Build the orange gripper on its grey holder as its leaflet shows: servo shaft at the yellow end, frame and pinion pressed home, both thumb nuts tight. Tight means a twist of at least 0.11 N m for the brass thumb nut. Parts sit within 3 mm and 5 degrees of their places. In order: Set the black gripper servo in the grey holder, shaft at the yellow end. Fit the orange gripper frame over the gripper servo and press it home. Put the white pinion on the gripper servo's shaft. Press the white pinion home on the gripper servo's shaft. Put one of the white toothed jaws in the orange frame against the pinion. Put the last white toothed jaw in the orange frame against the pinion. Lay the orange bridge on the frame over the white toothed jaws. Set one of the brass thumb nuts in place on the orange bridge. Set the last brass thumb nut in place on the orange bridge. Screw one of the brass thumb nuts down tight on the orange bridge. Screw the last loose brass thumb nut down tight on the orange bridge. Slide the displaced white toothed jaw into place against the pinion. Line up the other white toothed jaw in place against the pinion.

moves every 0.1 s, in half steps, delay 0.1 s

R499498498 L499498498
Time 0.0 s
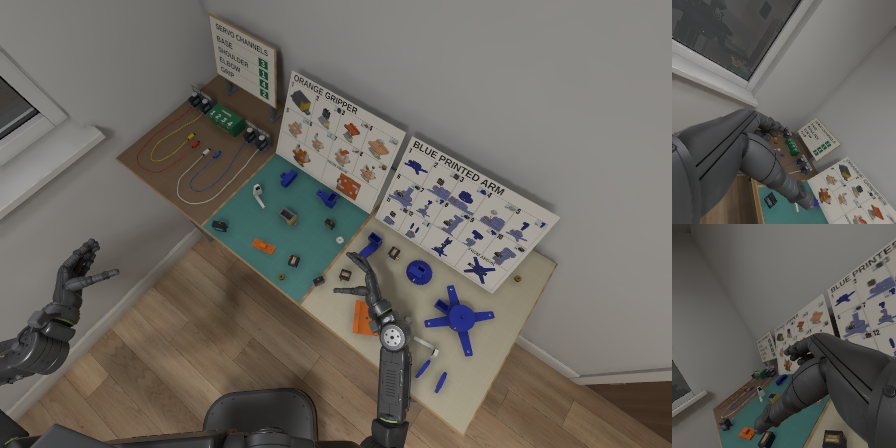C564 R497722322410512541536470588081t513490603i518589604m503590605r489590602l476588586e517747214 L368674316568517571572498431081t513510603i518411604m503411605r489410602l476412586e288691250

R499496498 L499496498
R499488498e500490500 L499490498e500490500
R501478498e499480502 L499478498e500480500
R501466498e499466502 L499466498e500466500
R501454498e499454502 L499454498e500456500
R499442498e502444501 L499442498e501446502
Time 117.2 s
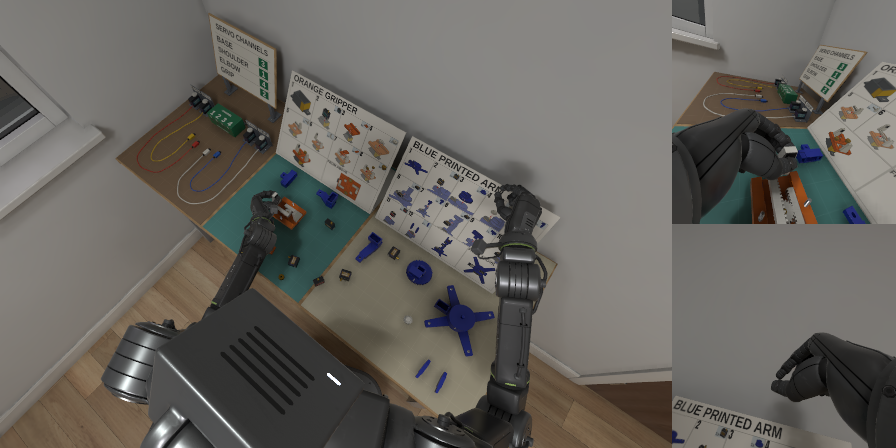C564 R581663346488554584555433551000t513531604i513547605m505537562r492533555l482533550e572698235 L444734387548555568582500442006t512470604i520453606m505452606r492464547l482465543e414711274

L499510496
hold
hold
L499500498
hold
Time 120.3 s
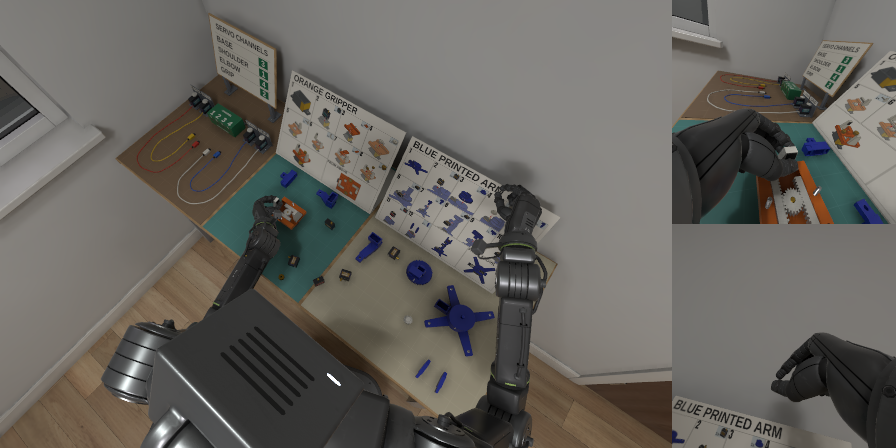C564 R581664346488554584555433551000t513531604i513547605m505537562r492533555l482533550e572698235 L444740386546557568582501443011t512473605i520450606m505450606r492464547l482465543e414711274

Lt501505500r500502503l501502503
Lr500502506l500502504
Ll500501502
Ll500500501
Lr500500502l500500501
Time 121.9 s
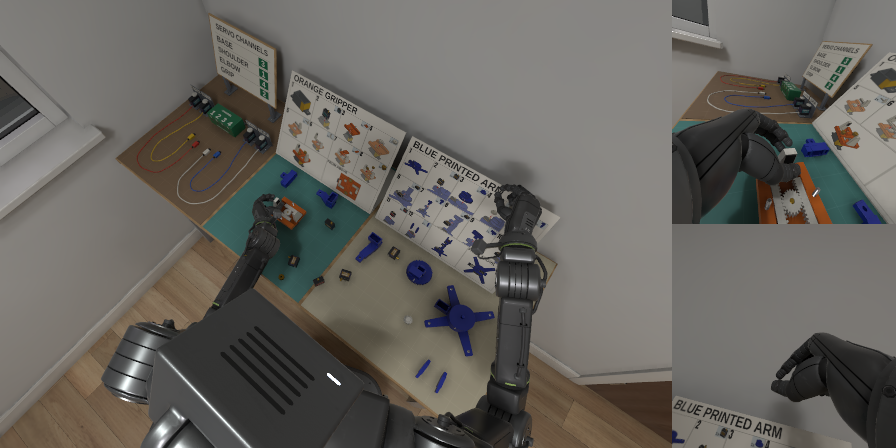C564 R581663346488554584555433551000t513531604i513547605m505537562r492533555l482533550e572698235 L444739386546557568582501443024t513479605i520443606m505442606r492466555l482467550e413711274

L505430512504514530500e471486533
L508440521505522547500e466482546
L511456528505528560500e461476555
L512466531506534566500
L513472533505538568500
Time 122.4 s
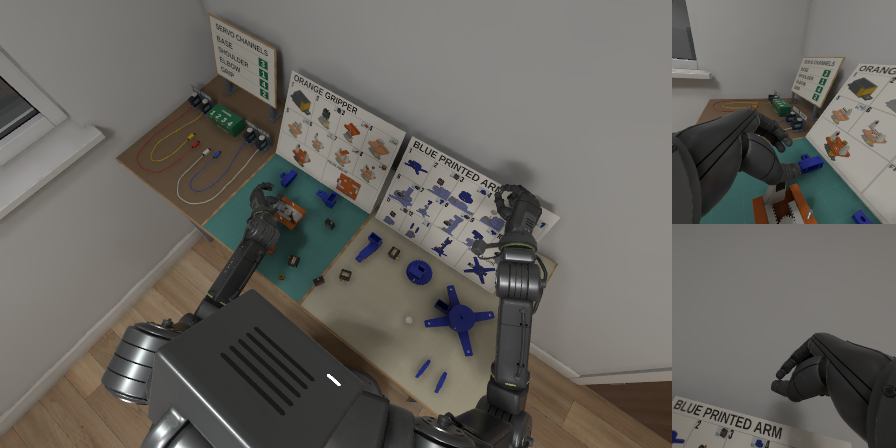C564 R581664346488554584555433551000t513531604i513547605m505537562r492533555l482533550e572698235 L446727390537567564572523434024t513479605i520443606m505442606r492466555l482467550e407708283

L513474533501540567500
L513476533499542566500
L513476533497544566500
L514476531494546565500
L512476531492546562500
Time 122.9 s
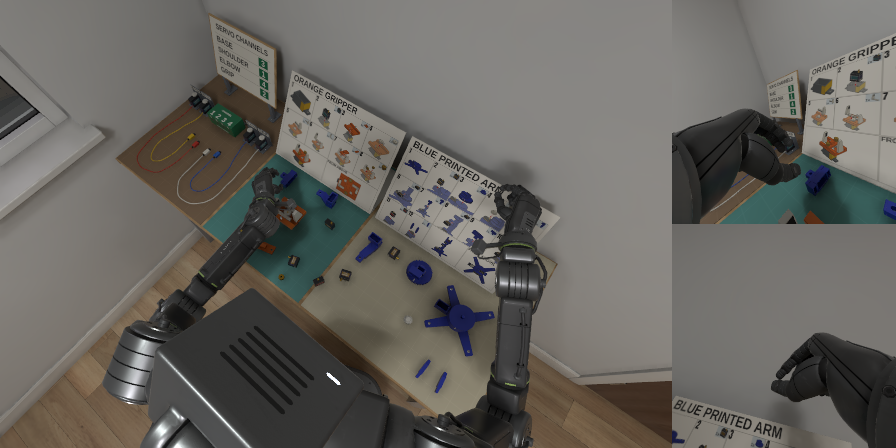C564 R581663346488554584555433551000t513531604i513547605m505537562r492533555l482533550e572698235 L448722397519581556533549419024t513479605i520443606m505442606r492466555l482467550e399700295

L511478528490542555500
L510480524490538547500
L507484519492530535500
L505488512495522526500
L502492507496514515500
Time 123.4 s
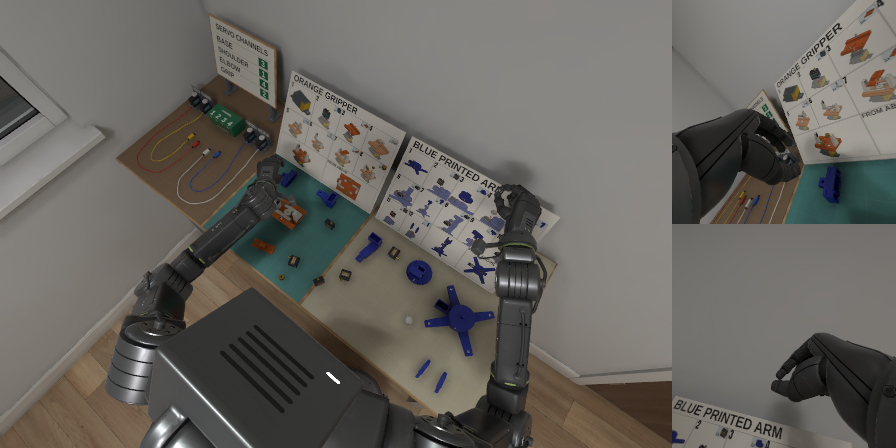C564 R581663346488554584555433551000t513531604i513547605m505537562r492533555l482533550e572698235 L450719402504588548496548413024t513479605i520443606m505442606r492466555l482467550e395692304

hold
L500496500
hold
hold
hold
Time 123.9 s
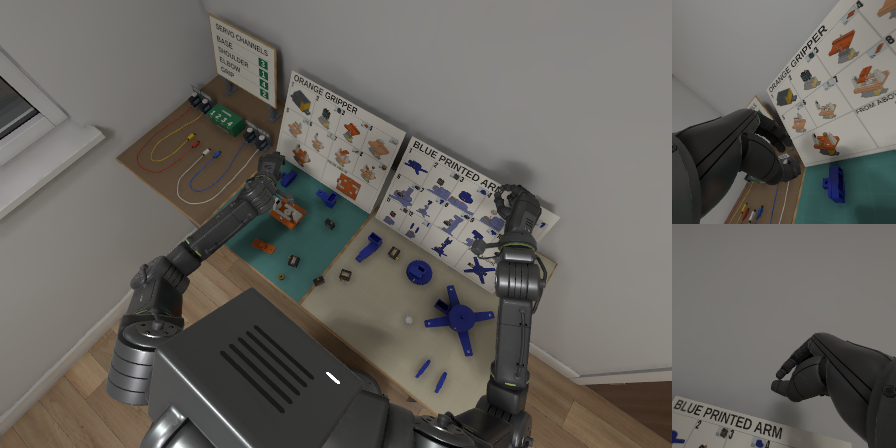C564 R581663346488554584555433551000t513531604i513547605m505537562r492533555l482533550e572698235 L450718403501589546487546412024t513479605i520443606m505442606r492466555l482467550e394690307

hold
Lt500501500i500498500m500501499
Lt499507501i499491501m499508494
Lt500519501i497479501m499516481
Lt500527499i495474499m500518469
Lt500525497i495478497m501511467
Li496488497m501504479
Lm500502491
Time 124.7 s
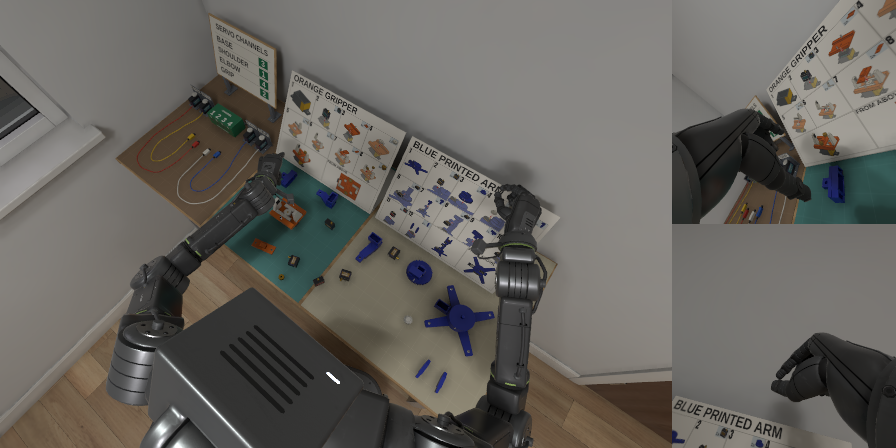C564 R581663346488554584555433551000t513531604i513547605m505537562r492533555l482533550e572698235 L450718403501589546487546412056t512506604i514414605m505462570r492466555l482467550e394690307

Lm500501495
hold
L498498493499504504500t501490501i500505501e490490505
L494498486496512507500t501484501i500511501
L489498474492526514500t500484501i499511501
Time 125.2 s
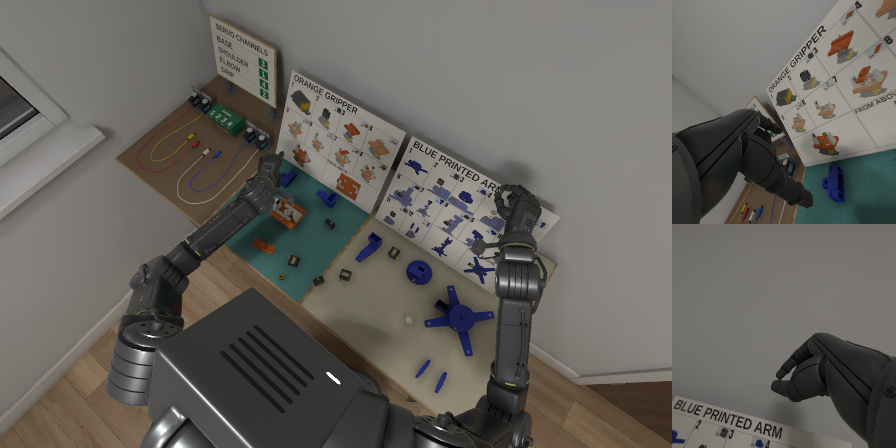C564 R581664346488554584555433551000t513531604i513547605m505537562r492533555l482533550e572698235 L450718402501589546486546412054t513506604i513414605m505463563r492466555l482467550e394689307

L484496462488542519500t500487500i500512500
L477496450484556525500t500493500i500513500
L475496443481564528500t500494500i500512500
L472496438479568527500t500495500i500505500
L472496438478570525500t500498500i500501500
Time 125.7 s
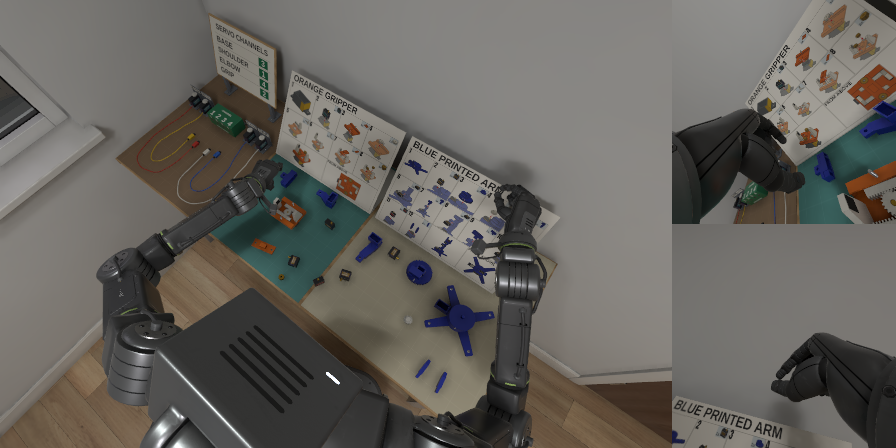C564 R581663346488554584555433551000t513531604i513547605m505537562r492533555l482533550e572698235 L447718393500593536448531420027t513488604i513434605m505463563r492466555l482467550e379676308

L470496437478572525500t500494500i500505500m500500498r500500499l500500499
L470496437479572523500t500499500i500501500m500500499r500500501l501500500
L472494440477572520500t500497500i500505500r500499500
L472494440477574516500t500501500i500499500m500500501r500500501
L474494438477574514500
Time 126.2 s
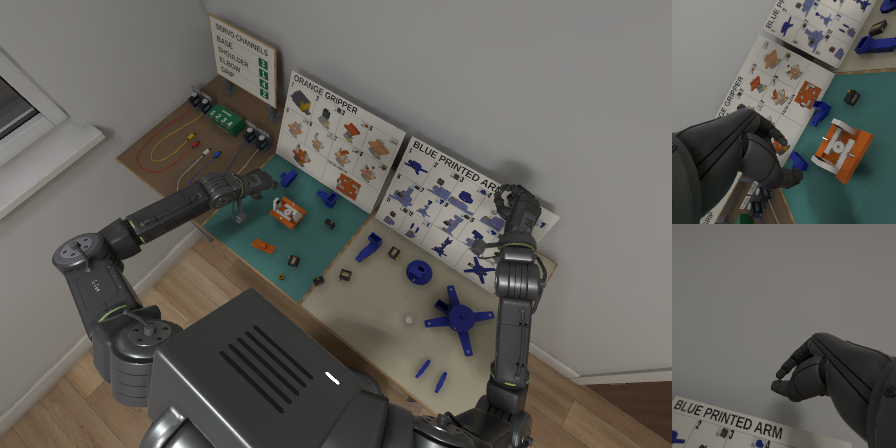C564 R581663346488554584555433551000t513531604i513547605m505537562r492533555l482533550e572698235 L442719381498597524416511447022t513485604i513437605m505463562r492466555l483467550e371662309

L477494437478576512500
L477500437476576510500
L477510437477578508500
L476528439476578505500
L476552439476576503500
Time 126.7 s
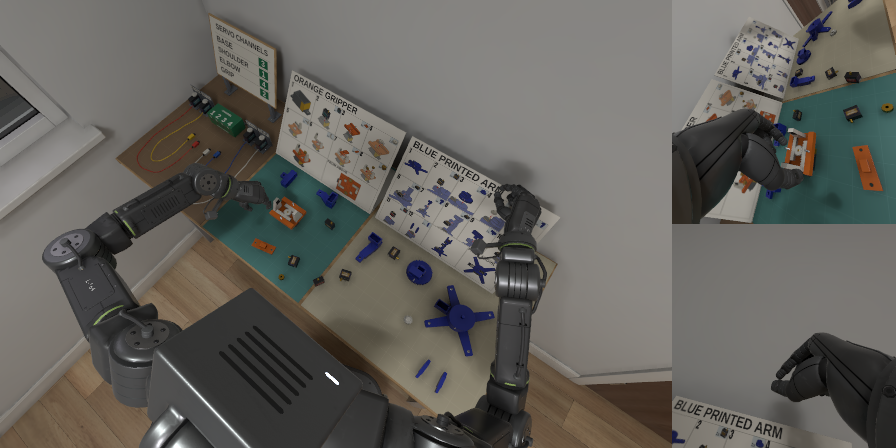C564 R581663346488554584555433551000t513531604i513547605m505537562r492533555l482533550e572698235 L437720369498600509400499495024t513486604i513436605m505463562r492466556l483467550e370658309

L478574441479572502500
L480592448481564501500
L485600458485548500500
L491596474489530501500
L494582484
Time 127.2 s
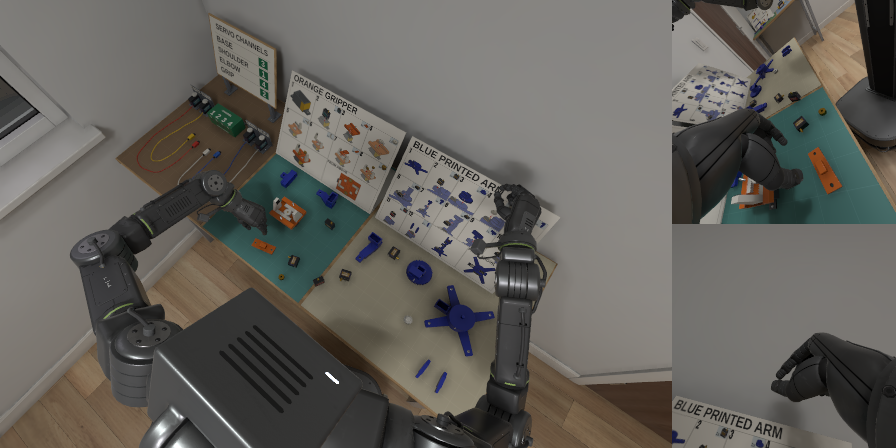C564 R581663346488554584555433551000t513531604i513547605m505537562r492533555l482533550e572698235 L433736359499600497407500538024t513486604i513436605m505463562r492466556l483467550e376666312

L498560491e529524508
L499538496
hold
L501508498
hold
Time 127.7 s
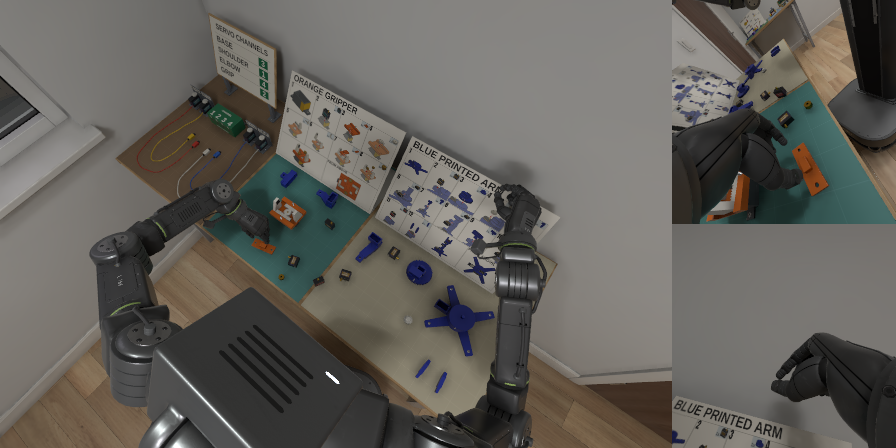C564 R581663346488554584555433551000t513531604i513547605m505537562r492533555l482533550e572698235 L432746358498600495409500542024t513486604i513436605m505463562r492466556l483467550e381671314

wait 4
L499498498
L499500498
L501514496
L501532496500502500500
L501546496
